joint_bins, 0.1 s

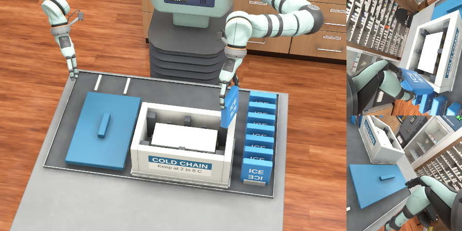R joints 62 103 -54 117 113 -56 23, 454 -348 202, 0 -1 -100, 90 43 0, 81, tips 13 -16 101, 17 93 103, 3 95 103. L joints 89 60 -56 97 105 -105 59, 556 192 279, 1 28 -96, -91 39 11, 46, tips 10 -11 106, 16 -29 61, 2 -110 99. Torso joints 278. Base. Camera 1768 199 1579, -64 -10 -76, -15 99 0

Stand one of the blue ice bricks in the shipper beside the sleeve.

128 128 128 128 128 128 128 255 128 128 128 128 128 128 128 128 128 134 118 121 116 124 123 141 99 128 128 128 128 128 128 128 128 128 128 128 128 128
